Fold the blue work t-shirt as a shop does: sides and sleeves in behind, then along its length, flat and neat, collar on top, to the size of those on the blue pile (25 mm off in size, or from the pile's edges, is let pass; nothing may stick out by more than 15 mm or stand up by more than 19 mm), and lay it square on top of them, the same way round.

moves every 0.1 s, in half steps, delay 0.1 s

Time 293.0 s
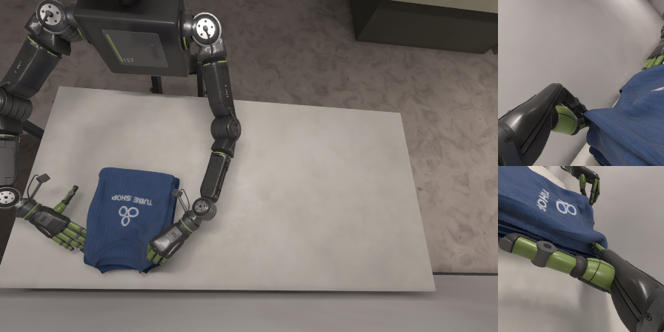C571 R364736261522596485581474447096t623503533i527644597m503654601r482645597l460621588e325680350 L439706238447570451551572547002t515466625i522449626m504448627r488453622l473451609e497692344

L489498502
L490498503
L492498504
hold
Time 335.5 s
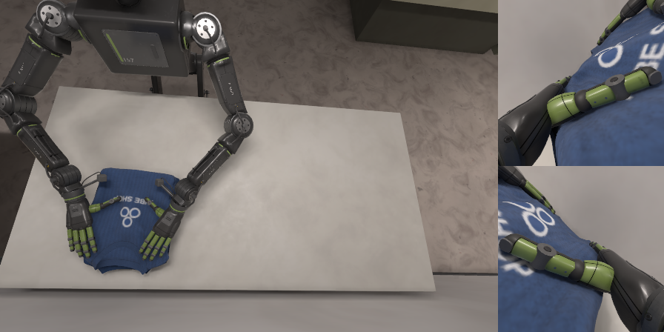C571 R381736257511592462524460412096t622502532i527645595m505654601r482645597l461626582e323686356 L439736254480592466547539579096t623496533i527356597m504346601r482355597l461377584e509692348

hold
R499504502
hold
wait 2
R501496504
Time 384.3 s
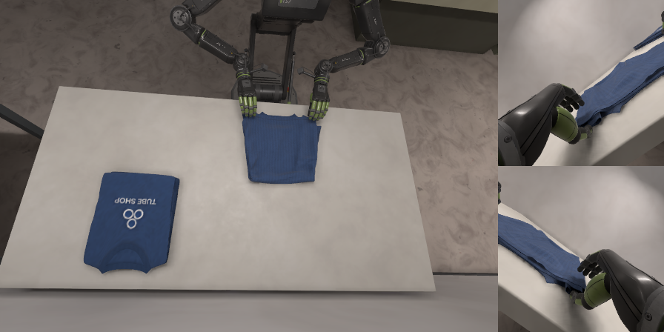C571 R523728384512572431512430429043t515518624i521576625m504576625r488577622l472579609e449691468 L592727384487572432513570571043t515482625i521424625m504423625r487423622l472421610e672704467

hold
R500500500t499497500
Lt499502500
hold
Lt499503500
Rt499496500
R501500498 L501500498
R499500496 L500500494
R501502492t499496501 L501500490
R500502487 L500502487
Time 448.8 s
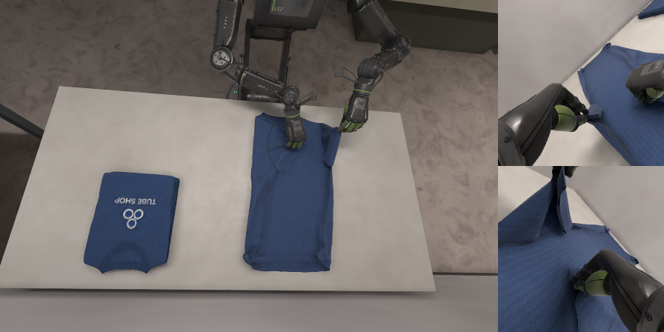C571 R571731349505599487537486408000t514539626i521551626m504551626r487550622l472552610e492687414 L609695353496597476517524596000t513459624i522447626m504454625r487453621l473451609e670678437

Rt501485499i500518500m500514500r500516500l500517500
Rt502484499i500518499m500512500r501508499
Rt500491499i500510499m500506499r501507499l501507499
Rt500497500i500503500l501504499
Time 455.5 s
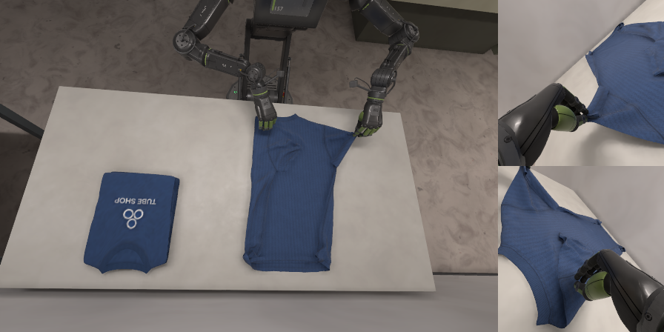C571 R542725368506599487543486411003t515538624i521556625m504556625r488557621l472559609e459686428 L634710355497597476509524597000t513459624i522447626m504454625r487453621l473451609e681676454

R509522503500498500500 L509500503
R503520503 L505498504
R501518503500500500500 L503498503
R501514503
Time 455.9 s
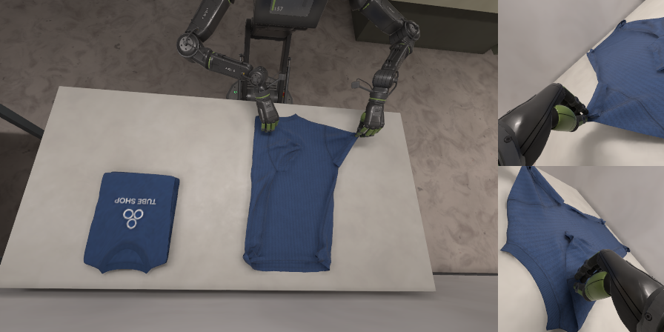C571 R543730369506599487543486411004t515537624i521556625m504556625r488557621l472559609e460689429 L636711355497597476509524597000t513459624i522447626m504454625r487453621l473451609e682675455

R501508503
hold
R497498501
hold
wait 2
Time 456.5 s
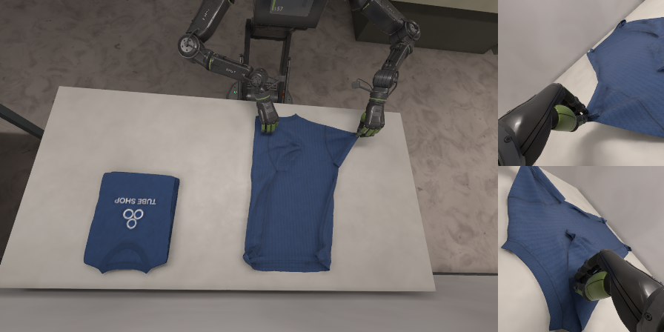C571 R544731369506599487543486411004t515537624i521556625m504556625r488557621l472559609e461689429 L636711355497597476509524597000t513459624i522447626m504454625r487453621l473451609e682675455

R496498501
hold
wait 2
R494498506
R488498509
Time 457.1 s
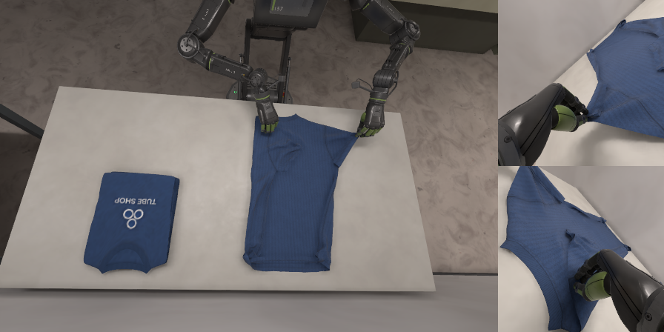C571 R543731369506599487543486411004t515537624i521556625m504556625r488557621l472559609e460689429 L636711355497597476509524597000t513459624i522447626m504454625r487453621l473451609e682675455

R485498512
R485498514
R485498514
R485498514e485492505
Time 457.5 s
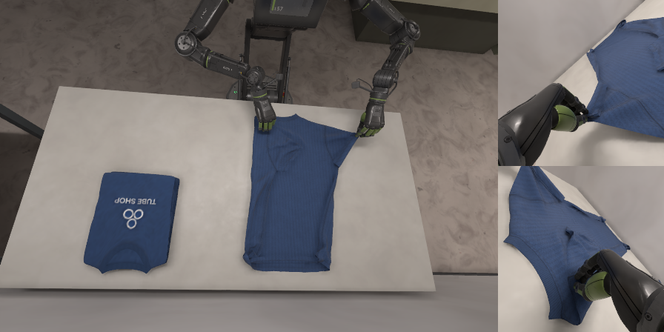C571 R540731371506599487543486411004t515537624i521556625m504556625r488557621l472559609e457689432 L636711355497597476509524597000t513459624i522447626m504454625r487453621l473451609e682675455

R485498512
R488498511
hold
R497498503
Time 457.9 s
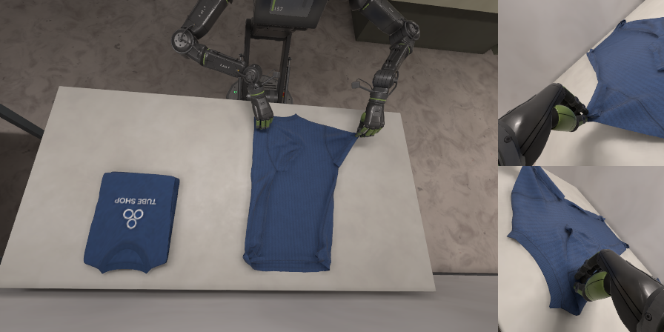C571 R538731373506599487543486411004t515537624i521556625m504556625r488557621l472559609e455688433 L636711355497597476509524597000t513459624i522447626m504454625r487453621l473451609e682675455

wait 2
R497490501
R497480501
R500476500
R501476498
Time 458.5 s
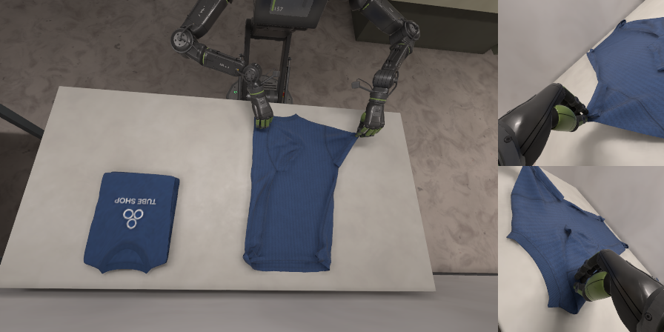C571 R538729373506599487543486411004t515537624i521556625m504556625r488557621l472559609e454687432 L636711355497597476509524597000t513459624i522447626m504454625r487453621l473451609e682675455

R503476497
R509480493
R526482481500502500500
R544484467500504500500
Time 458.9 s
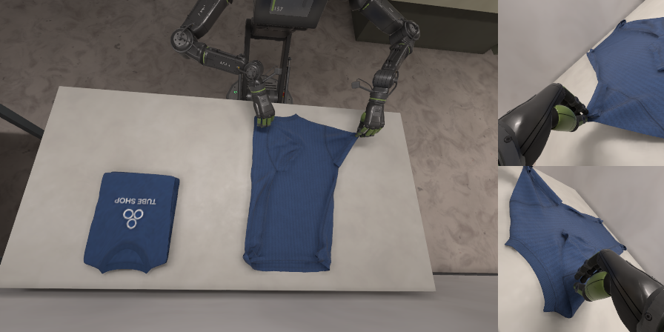C571 R539725371506599487543486411004t515537624i521556625m504556625r488557621l472559609e457686429 L636711355497597476509524597000t513459624i522447626m504454625r487453621l473451609e682675455

R562486456 L499498502
R573488449500502500500
R574490452500504500500e582494455
R570494457498504499500e577492462
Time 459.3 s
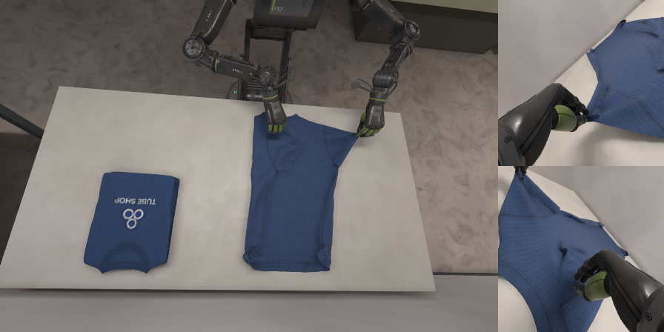C571 R554722361506599488541487410004t515537624i521556625m504556625r488557621l472559609e474685419 L636711355497597476509524597000t513459624i522447626m504454625r487453621l473451609e682675455

R567500460498504499500
R565504461498504499500
R554506466
R543510475498504499500
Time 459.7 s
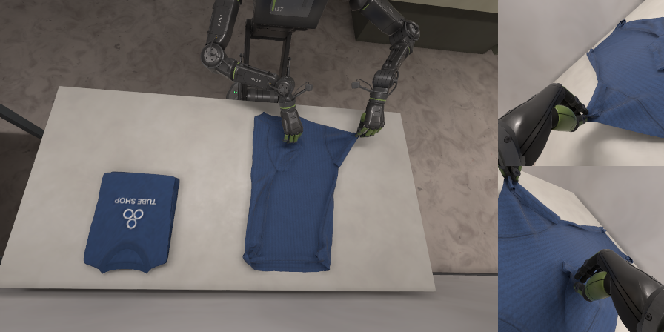C571 R570723351505599488538486409004t515537624i521556625m504556625r488557621l472559609e490685413 L636711355497597476509524597000t513459624i522447626m504454625r487453621l473451609e682675455

R524518487
R508524496
R500528500
R499526502
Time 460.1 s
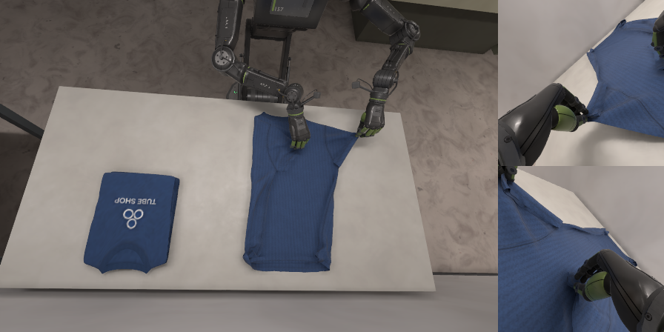C571 R574728349505599487537486408004t515537624i521556625m504556625r488557621l472559609e495687414 L636711355497597476509524597000t513459624i522447626m504454625r487453621l473451609e682675455

R502518501
R504508499
R507500498
R508498496
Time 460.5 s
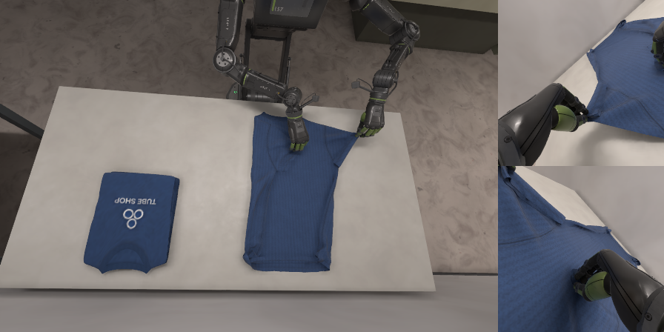C571 R575732348505599487537486408004t515537624i521556625m504556625r488557621l472559609e496688414 L636711355497597476509524597000t513459624i522447626m504454625r487453621l473451609e682675455

R508498496
R508498496
R504496499
hold
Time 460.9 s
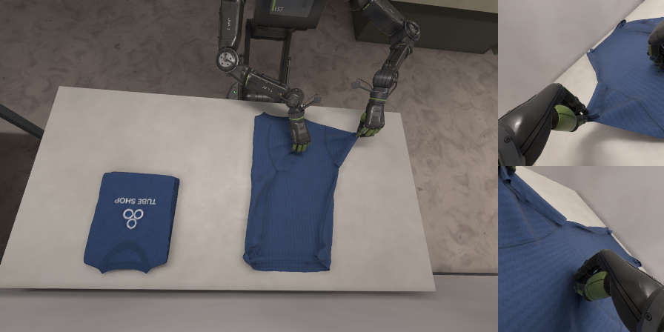C571 R577732347505599487537486408004t515537624i521556625m504556625r488557621l472559609e498688414 L636711355497597476509524597000t513459624i522447626m504454625r487453621l473451609e682675455

R499498502
hold
R499496502
R499490504
R497482503
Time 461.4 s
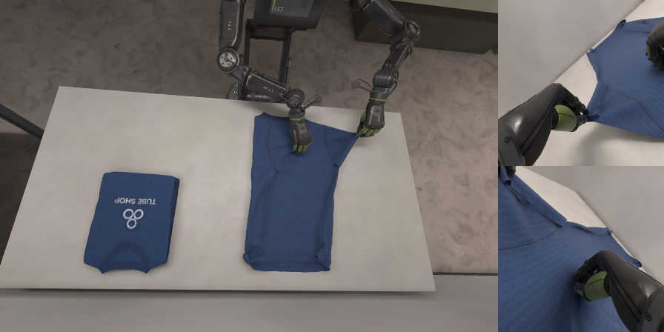C571 R577731347505599487537486408004t515537624i521556625m504556625r488557621l472559609e498688414 L636711355497597476509524597000t513459624i522447626m504454625r487453621l473451609e682675455

R496476501
R496474501e499482491
R495472502
R493470502
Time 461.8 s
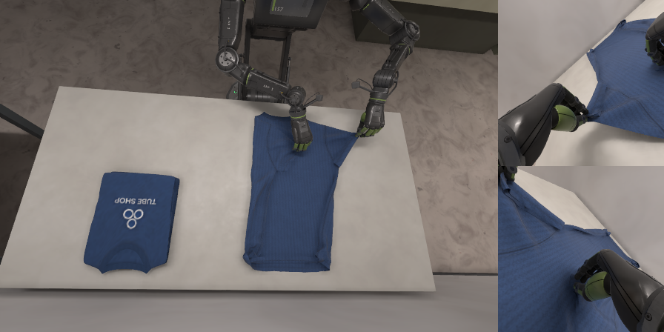C571 R576727347505599487537486408004t515537624i521556625m504556625r488557621l472559609e497685413 L636711355497597476509524597000t513459624i522447626m504454625r487453621l473451609e682675455

R487470502 L495494502
R476466502 L489490500
R458464506498500499500 L479482499500502500500
R438462508 L470474500500504500500
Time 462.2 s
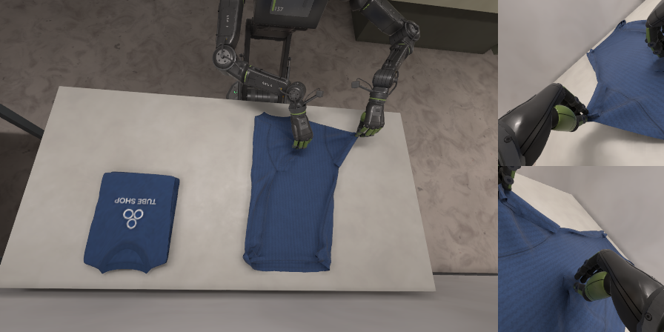C571 R573720347505599487537486408004t515537624i521556625m504556625r488557621l472559609e492682412 L635710355497597476509524597000t513459624i522447626m504454625r487453621l473451609e681675454

R419464507498500499500 L460466499501504498500
R411464507496500499500 L455462497501504498500
R406468509e419482520 L451462495500504500500
R406470509498500499500 L451464495500504500500
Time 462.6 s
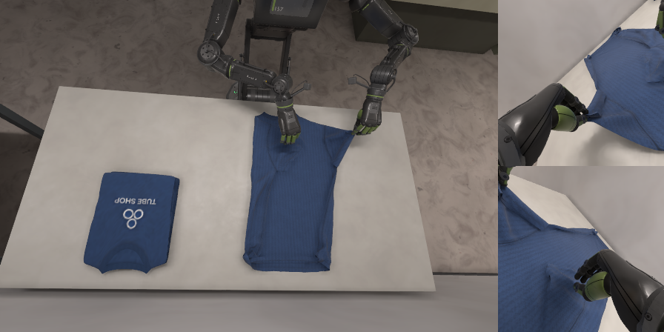C571 R555712348506599484537483409004t515537624i521556625m504556625r488557621l472559609e474680416 L626703354497597476512524596000t513459624i522447626m504454625r487453621l473451609e678676448

R407474510 L450468497500504500500
R411478511498502499500 L450470497
R409478510 L446468496502502501500
R407482510499502497500 L442470496
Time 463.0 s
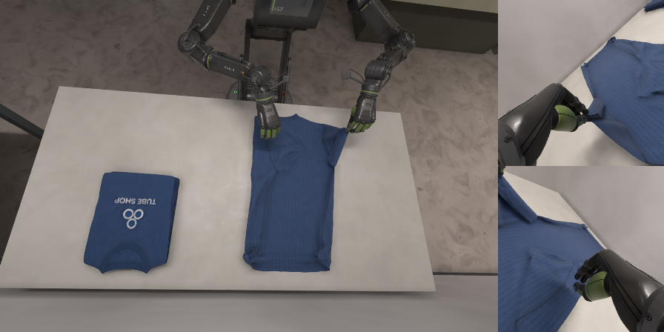C571 R535707351506598482536481409004t515537624i521556625m504556625r488557621l472558609e458677424 L615696353496597477515523596000t513459624i522447626m504454625r487453621l473451609e672677440

R409484510499504497500e435480545 L439474498503502499500e467494456
R413486512498504499500 L439478498503504499500
R418486511 L442484496
R423488509498502499500 L444492497502502501500
